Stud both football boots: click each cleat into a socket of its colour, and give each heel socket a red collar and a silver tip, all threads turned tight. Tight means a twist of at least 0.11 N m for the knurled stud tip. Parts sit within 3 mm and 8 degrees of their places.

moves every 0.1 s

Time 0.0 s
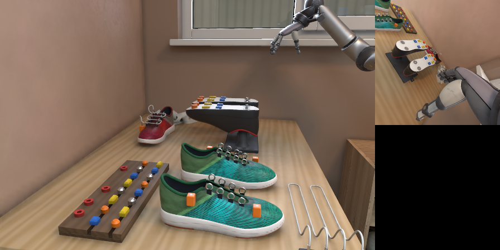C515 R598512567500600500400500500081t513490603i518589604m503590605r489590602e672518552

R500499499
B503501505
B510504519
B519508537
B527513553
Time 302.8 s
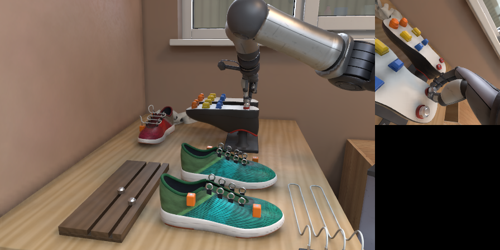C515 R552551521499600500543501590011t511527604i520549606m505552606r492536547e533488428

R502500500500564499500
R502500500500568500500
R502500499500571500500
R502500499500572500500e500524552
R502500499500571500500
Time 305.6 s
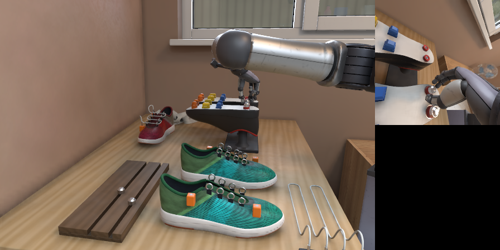C515 R552551521499600499576502565026t513520604i520559605m506558605r492534554e529503430

R501498500502438499500
R502498500502444499500i500499500r500500501e530421507
R502498500501449499500
R504499500501454499500e539435528
R504501499500454499500e522467526
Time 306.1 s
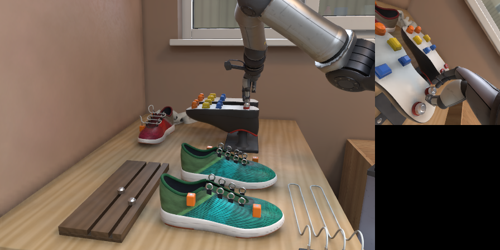C515 R552551521499600499506501600025t513520604i520558605m506558605r492534555e541474432

R503501499501448499500e504496527
R500499500502440499500
R499497501502433500500
R499497501502430501500
R501499500501429501500
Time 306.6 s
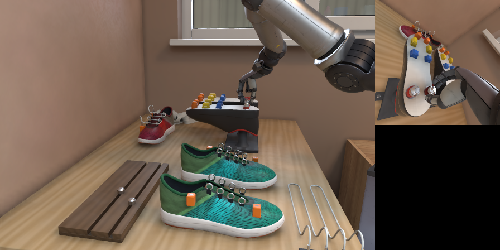C515 R553551521500600499438501579025t513520604i520558605m506558605r492534555e543472448

R501500499501429501500t500505500i500496500m500495500
R501500499500429500500e508521550
R501499498500434500500i500496500m500495500e502527541
R501499498500455500500t500504500i500496500m500494500
Rt500504500i500496500m500494500
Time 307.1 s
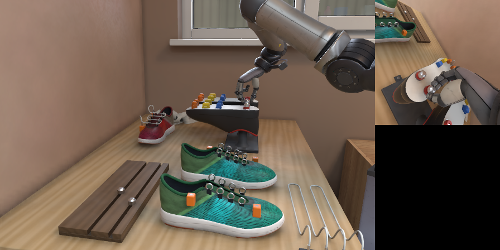C515 R553551521500600500401500487015t513525604i520553605m506552606r492534555e546479466

R500499498500495500500t500504500i500501500m500494500
R500499498500508500500t500503499i500499500m500499499
R500500498500528500500t500507497i499496498m499497497r500500498
R500500498500549500500t501511496i499494498m499495496
R500499498500563500500t501507498i500497499m500496498r500500497e488488458
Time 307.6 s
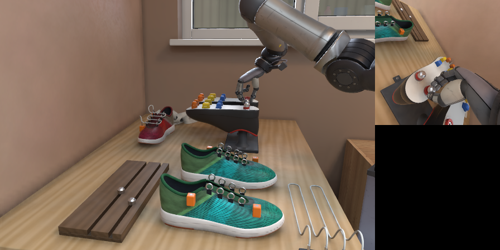C515 R553551521500600500400500497012t512527604i520552605m505550605r492534554e545478463

R500498498500569500500
R500499498500571500500t502508498r500500498
R500499498500571500500t502509497i499497499m500496498r500500498
R500499498501568500500t502510497i499496499m499495498r500500498
R500499498501564500500r500500498
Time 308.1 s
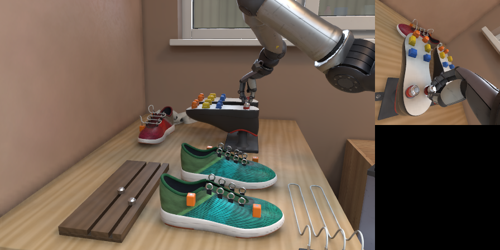C515 R553551521500600499449501586011t512527604i520552605m505550605r492534550e540476442

R500499498501558500500t503510497r500500498
R499498499501553500500
R499498500501549500500
R499498500501550500500t502508498r500501499
R499499500501554499500
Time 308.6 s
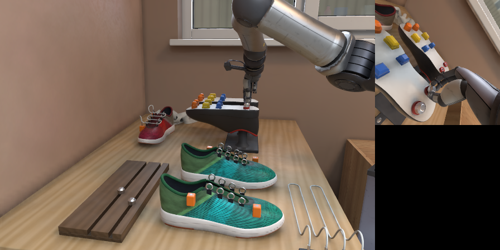C515 R553551521499600499523501597011t512528604i520552605m505550605r492534548e535484429

R500499500501559499500
R500499500500565499500e483564516
R500499500500569499500t504509497r500501499
R500499500500571499500
R501499500500572499500
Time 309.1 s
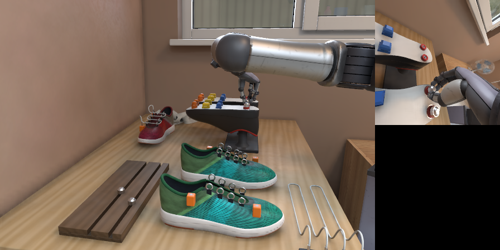C515 R553552521499600500590501543011t512528604i520552605m505550605r492536547e528508434

R501498500500572499500e506512559
R501498500500564499500
R501498500500543499500
hold
hold
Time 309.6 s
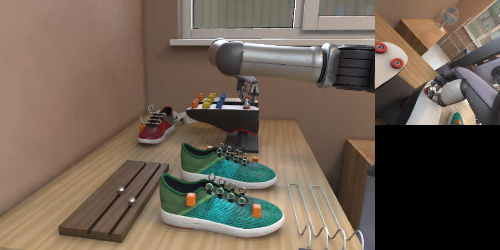C515 R552552521501600501595500468011t513527604i520552605m505550605r492536547e530511452

hold
hold
Rt502508498m500497499
R502499500500498501500t501503499i500498499m500499499
R502499500500495501500t500499500i500501500m500501500
R501499500500490500500t500498500i500502500m500502500
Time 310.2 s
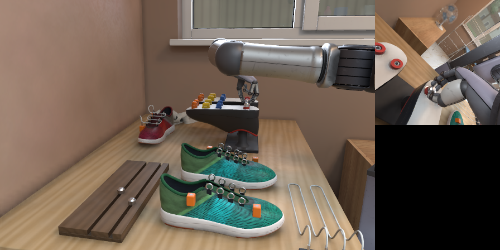C515 R553552521500600501595500468013t512526604i520552605m505550605r492536547e530511452

R501499500500472500500t500498500i500504500m500503500
R500499499500453500500t501497500i500505500m500504500e493499463
R500499498500437500500
R500498498500431499500m500504500r500499502
R501499498500429499500t500499500r500499504e501477452
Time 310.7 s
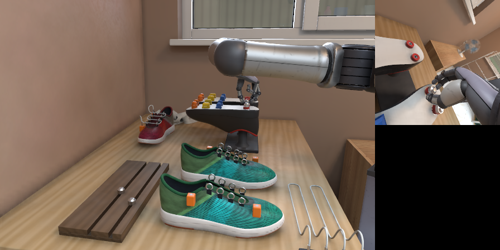C515 R553552521499600500598501521021t513522604i520557605m505555605r492536547e528509437

R501499499500430499500t500499500m501503500r500499504
R502498499501435499500t500499500r500499505e511452475
R501498500501440499500r500499504
R502498500502445499500r500500503
R502499500501449499500t500499500r500500502e536423519
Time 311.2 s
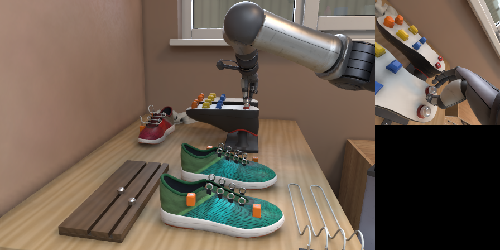C515 R552551521499600499534501594024t513521604i520558605m506558605r492534554e533488428

R504499500501453499500e535437525
R504500499500453499500e518471525
R502500499501446499500e503497529
R499499500501437500500
R499498501502431500500
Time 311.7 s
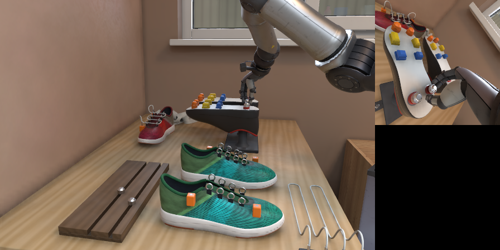C515 R553552521500600498463502593025t513521604i520558605m506558605r492534555e541475439

R500497501502429501500
R502498500501429501500
R501499499501429501500t500504500i500496500m500495500e513511555
R500500499501429500500
R500500498500436500500i500496500m500495500
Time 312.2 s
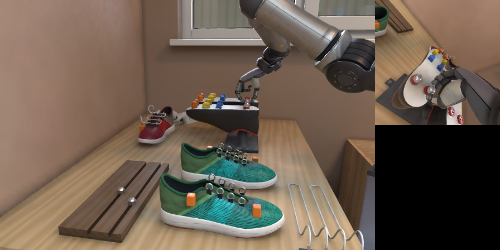C515 R553551521500600500402500518019t513523604i520555605m506555605r492534555e545477461

R500499498500457500500t500503500i500496500m500495500
R501499498i500496500m500495500
R501499498500496500500t500503500i500496500m500495500
R500499498500510500500t499500500i499499500m500499500
R500499499500531500500t500505499i499498499m500497498r500500499
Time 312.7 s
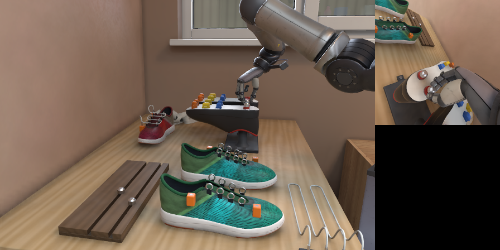C515 R553551521500600500401500483013t513525604i520551606m506551606r492534555e546479467

R501499499500551500500t501509497i499496498m499496497r500500497e491490470
R501499499500564500500t502510497m499495497
R501499498500569500500t502510497i499494498m500494498r500500498
R500499498501571500500m500495499r500500498
R500499498501570500500r500500498
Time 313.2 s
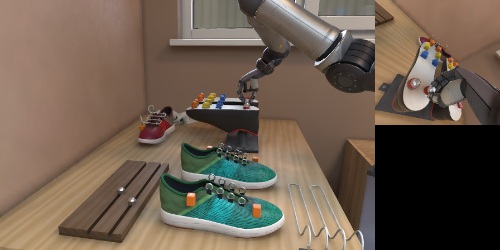C515 R553551521500600499421501562011t512527604i520551605m505549605r492534552e542475451

R500499498501568500500r500500498
R501500497500564500500e498496456
R500499498500558500500r500500498
R499499499501551500500
R499498499502546500500
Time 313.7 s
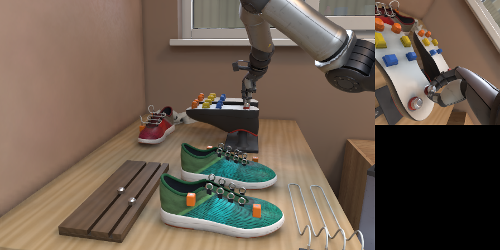C515 R553552521500600498498502600011t512527604i520552605m505550605r492534549e540475433

R498499500501548500500r500501499
R499499500501553500500
R500499500500559500500
R500499500500565499500m500495497r500501499e482565516
R500499500500569499500
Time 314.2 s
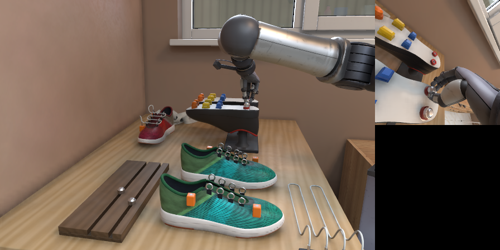C515 R553552521499600500567501575011t511527604i520551605m505550605r492535548e530501428

R500499500500571499500
R500499500500572500500e501522553
R500498500500572500500
R501498500500564500500
R501498500499543499500t504509498
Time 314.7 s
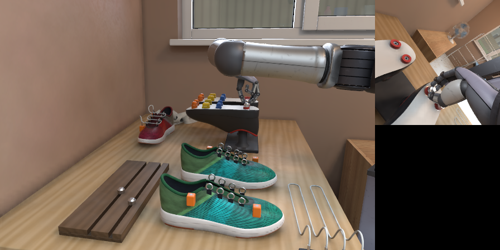C515 R553552521500600501599501485011t511527604i520551605m505550605r492536547e529511448

hold
hold
hold
hold
R501499500500499501500t504508498i499495499
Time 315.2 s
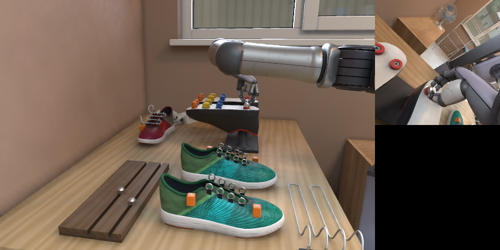C515 R553552521501600500594499467011t512527604i520551605m505550605r492536547e530511452

R501499500500498501500t502503499i500498499m500498499
R501499500500495501500t500499500i500501500m500501500
R501499500499490500500t500498500i500502500m500502500
R501499500499472500500t500497500i500503500m500503500
R500499499500453500500t500496500i500504500m500504500
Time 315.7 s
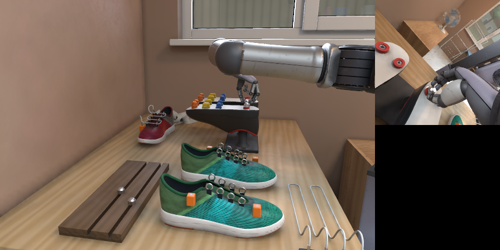C515 R553552521500600500597500478016t511524604i520553605m505552605r492536547e529511450

R500499498500438500500t501496500i500504500m500506500r500499503
R500498497500431500500t501498500i500503500r500499504e497486447
R501498498500429500500i500502500r500499505
R501498499501429499500r500499505
R501498500501433499500
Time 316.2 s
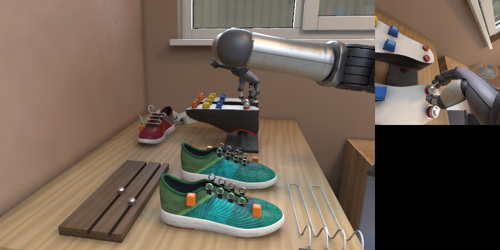C515 R552552521499600499576502565024t512521604i520557605m505558605r492534553e529502430

R501498500501437499500e526426493
R502498500501444499500r500500501
R502499500502452499500e547418524
R503499500502459499500
R503500500501463499500e550444534
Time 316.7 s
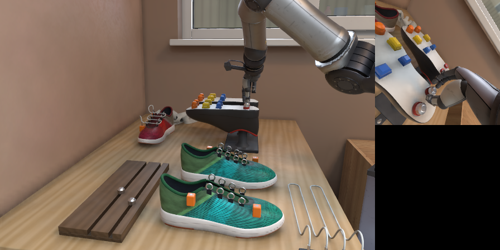C515 R552551521499600500508500600024t512521604i520558605m505558605r492534555e544471433

R503500499500459499500e527474528
R502500499500450499500
R500499500501441500500
R499498501502435500500e499510540
R500499501502431500500e492521545
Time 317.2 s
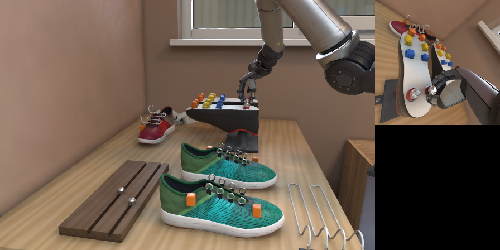C515 R553552521500600499449501586024t512521604i520558605m505558605r492534555e552464447

R501499500501429500500e487531547
R500499499500429500500t500504500i500496500m500496500e486538548
R500499498500429500500e491538546
R501499497499440501500t500504500i500496500m500496500
R501499497499462501500t500503500i500496500m500495500
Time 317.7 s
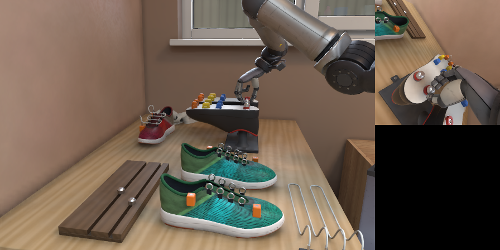C515 R553551522501600501400501496017t512524604i520554605m505554605r492534555e547477465

R501499497499484501500t500503500i500496500
R500499498500498500500t500503500i500499500m500495500
R500499498500513500500t500499500m500499500
R500499499500534500500t501503499i499497499m500498499
R500499498500554500500t501508498i499496499m500497498r500500498e489490466
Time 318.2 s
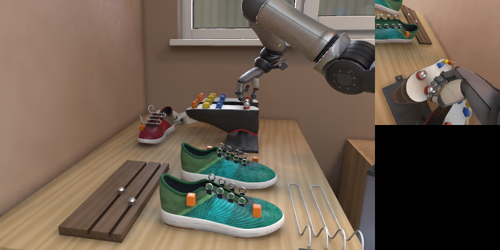C515 R553551521500600500400500494014t512525604i520552605m505551605r492534555e547478465

R500499498500566500500
R500499498501570500500t502508498i499496499r500500497
R500499498501571500500t502509498i499495499m500497499
R500499498500570500500t503510497r500500498
R500499498500566500500r500500498
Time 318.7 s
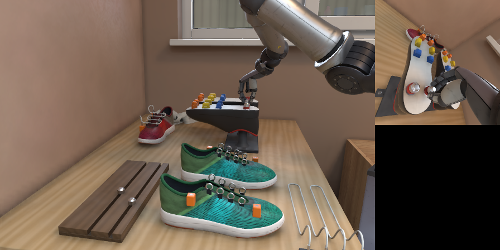C515 R553552521500600499438501578011t511527604i520551605m505550605r492534552e542475445

R500500498500562500500t503511497i499494498m500495498r500500498
R500499499501556500500r500500498
R499499499501551500500
R499499500502548500500i499493498r500501498
R499499500501550500500
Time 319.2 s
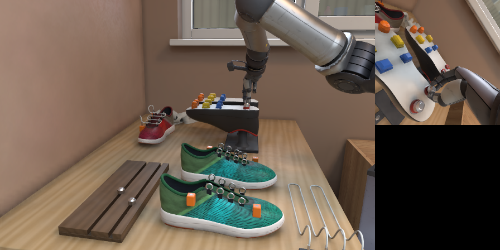C515 R553552521499600499513501599011t512527604i520551605m505550605r492534549e537481430

R499499500501554499500
R500499500500560499500e477573503
R500499500500565499500t504511497r499501499
R500499500500569500500
R500499500500572500500
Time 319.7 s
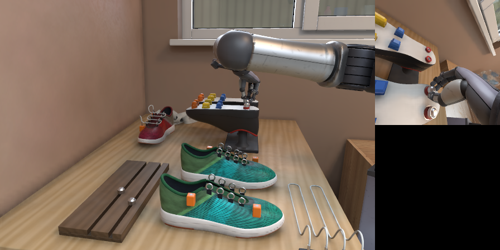C515 R553552521499600500582501557011t511527604i521551605m505550605r491536547e528507431

R500499500500572500500e502518556
R500499500500572499500
R501499500499560499500
R501499500499538499500
R501499500499518500500t505511497i498494498r500501500
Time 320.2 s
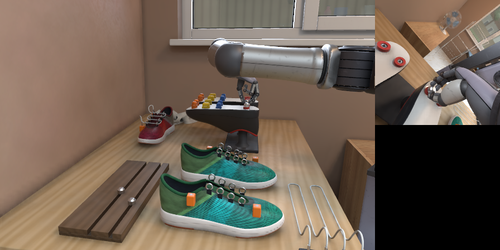C515 R553552521500600500596500471011t511527604i521551605m505550605r491536547e530512451

hold
hold
hold
R501499500500499500500t503508498i499495499m500497499
R501499500500498500500t501503499i500498499m500499499
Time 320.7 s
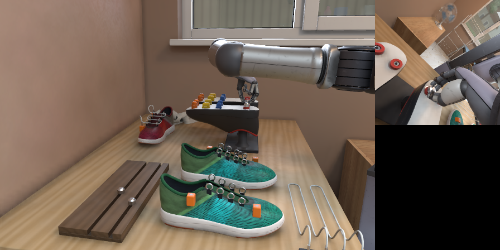C515 R553552521500600500594500467011t512527604i520551606m505550605r491537547e530512452

R501499500500495500500t500499500i500501500m500501500
R501499500500490501500t500498500i500502500m500502500
R501499500500472501500t500497500i500503500m500503500
R501499499500452501500t501496500i500504500m500504500e493499462
R500499498500437500500t501496500i500505500m500506500r500499503
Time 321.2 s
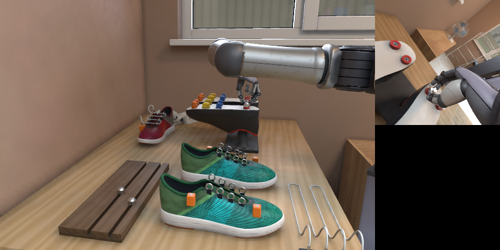C515 R553552522499600500600501492018t512523604i520555606m505554605r491537547e529511446

R500499497500431499500r501497505
R500498498500430499500r501498505e501478453
R501499499501430499500r500499505
R502498500501434499500r500500504
R502499500501438499500e519434490
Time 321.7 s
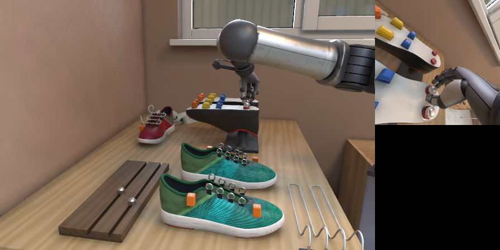C515 R552552521499600499555502584025t512520604i520558606m505558605r492534555e530500428

R502498500501444499500
R502498500501449499500e536424518
R503499500501453499500e539434526
R503500499501453499500e524464527
R502500500501446499500e509489530
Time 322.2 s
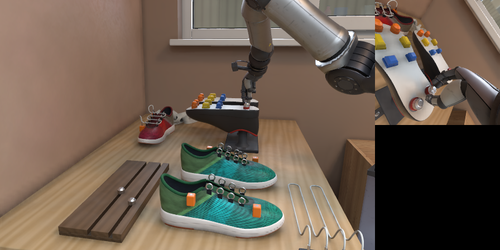C515 R553552521500600498487502599025t512520604i520558606m505558605r492534555e542473434

R500499500501438500500
R499498501502432500500e505503548
R500498501502430501500e507506554
R502499500502429501500
R501499499501429500500t500505500i500494500m500495500
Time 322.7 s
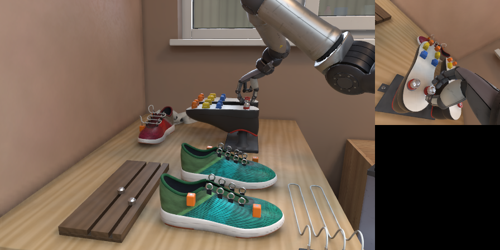C515 R553552521500600500412500547025t512521604i520558606m505558605r492534555e544474452

R500499498500429500500e512515550
R500499498500436500500t500505500i500494500m500495500e504524541
R501500498499457500500t500504500i500494500m500495500
Rt500499500i500494500m500495500
R500499498500496500500t500499500i499498499m500495500
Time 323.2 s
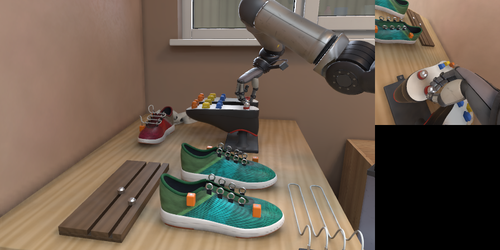C515 R553552521500600500402500481013t513525605i521551606m505550605r492534555e546481467

R501499498500510501500t500502500i499496499m500499500
R501499499500531500500t500507498i499494498m500498498r500500499e494495483
R501499499500551500500t501511497i499492498m500496498r500500497
R501499499501564500500t501509498i499493498m500496498
R501499499501570500500i498493498r500500498
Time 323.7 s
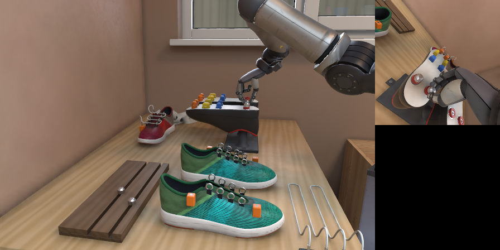C515 R553552521500600500406500535011t512526604i521549606m505550605r492534553e544478459

R501499499500571500500t502510497i498493497m500495498r500500498
R501499499500570500500t503511497r500500498
R501499498500566500500r500500498
R501499498501562500500i498492498r500500498
R501499498501556500500t503511497r500500498
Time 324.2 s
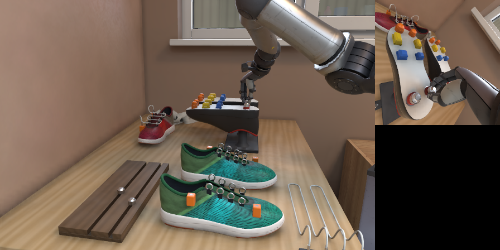C515 R553552521500600499474501597011t512527604i521550606m505550605r492534550e539478437

R500499499501552500500r500501498
R500499499501549500500
R500499499501550500500
R500499499501554500500i498491497r500501499
R500499499500559500500e478570502
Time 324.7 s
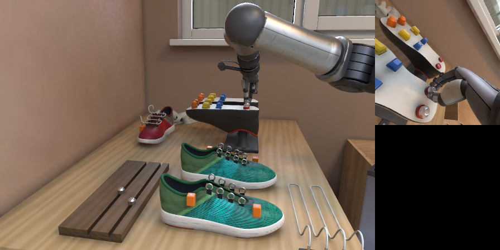C515 R553552521500600500545500590011t512527604i521549606m506551605r492536548e532492427

R500499499500565500500
R501499499500569500500
R501499499500572500500
R501499499500572500500e501519554
R500499499500572500500
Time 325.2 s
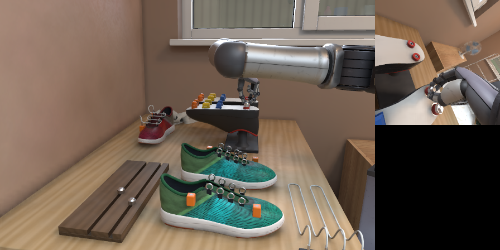C515 R553552521499600500599501514011t512527604i521549606m506550605r492536547e528511439

R500499499500564499500
R501499499500543499500
hold
hold
Rt504510497i498493497m499496498
